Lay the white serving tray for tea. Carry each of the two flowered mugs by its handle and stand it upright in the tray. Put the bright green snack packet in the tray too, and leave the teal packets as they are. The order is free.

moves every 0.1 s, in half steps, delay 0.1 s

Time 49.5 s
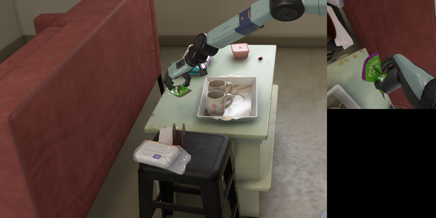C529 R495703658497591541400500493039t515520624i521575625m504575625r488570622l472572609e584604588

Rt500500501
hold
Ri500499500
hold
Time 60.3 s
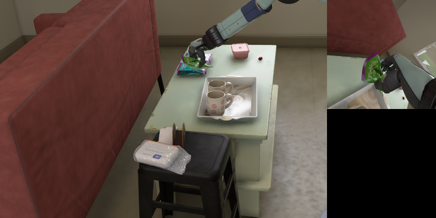C529 R520697707499595533451471582040t515519624i521575625m504575625r488570622l472571609e594599617

R571514536485544506500
R571514532484542504500
R571516526482542503500
R571518521482542503500
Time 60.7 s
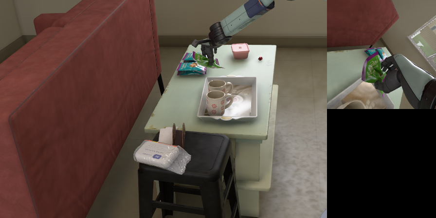C529 R532700713502597524475477594040t515519624i521575625m504575625r488570622l472571609e597598623

R569518516479542502500
R569518511479542502500
R564522505477540501500
R562530499478538500500
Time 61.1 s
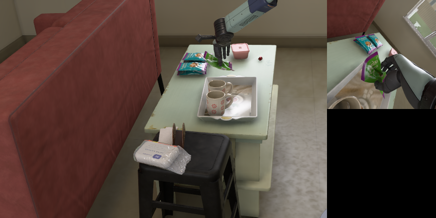C529 R544703715505599511500489599040t515519624i521575625m504575625r488570622l472571609e601598629

R549554498481530501500e522534534
R535580497487520501500
R519596499494512500500
R508598499497504499500
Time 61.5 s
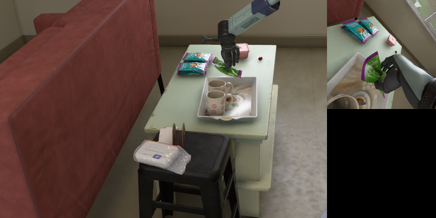C529 R552713714505600500517499599040t515519624i521575625m504575625r488570622l472571609e605603635

R502586499
R500574500
R500556500
R500546500
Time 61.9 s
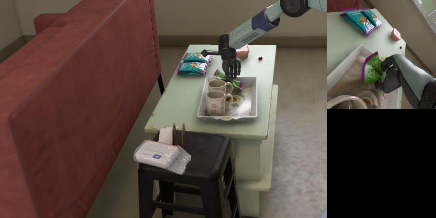C529 R553728714506600499518500598040t515519624i521575625m504575625r488570622l472571609e606618635

R500536500
R500532500
R500520500
R502512499
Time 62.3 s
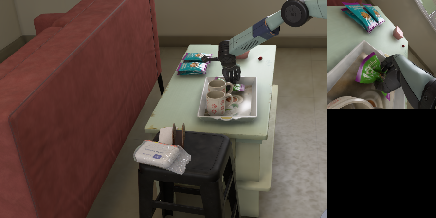C529 R553733714506600499518500598041t515519624i521575625m504575625r488570622l472571609e607627635

Rt500502500
hold
hold
R500502500
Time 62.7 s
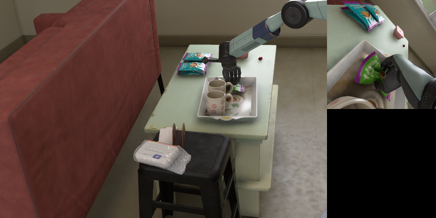C529 R553735714506600499518500598041t515519624i521575625m504575625r488570622l472571609e607628635

hold
hold
hold
hold
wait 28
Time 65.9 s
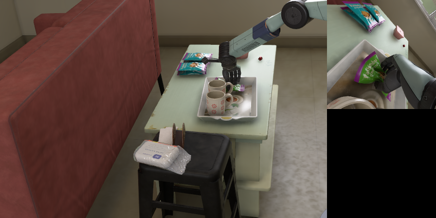C529 R553735714506600499518500598041t515519624i521575625m504575625r488570622l472571609e607629634

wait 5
Rr500499500
Rt500499500i500501500m500503500r499503500l500504500
Rt500490501i500509501m500511501r499513501l500513501
Rt500483500i500517500m500517500r500519501l500521499
Rt500484500i499516500m500516500r500522499l500520497
Rt500488499m500511499
